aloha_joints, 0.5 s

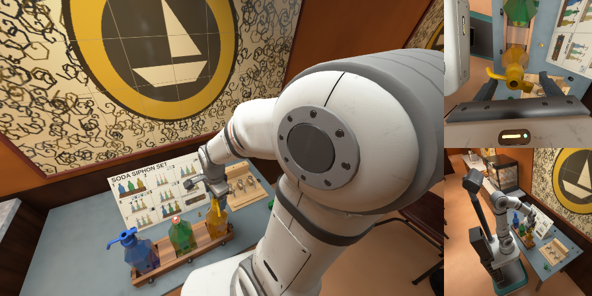R joints -11 -3 142 -1 41 -98, 346 53 1034, 1 -1 -100, 94 34 1, 85. Torso joints 538. Base. Camera 4 126 1578, 73 -21 -65, -28 -96 0
[-0.192, -0.056, 2.475, -0.014, 0.712, -1.715, 0.77, 0.538, 0.000, 0.000, 0.000]

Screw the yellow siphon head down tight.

[-0.238, -0.060, 2.479, -0.010, 0.714, -1.672, 0.77, 0.538, 0.000, 0.000, 0.000]
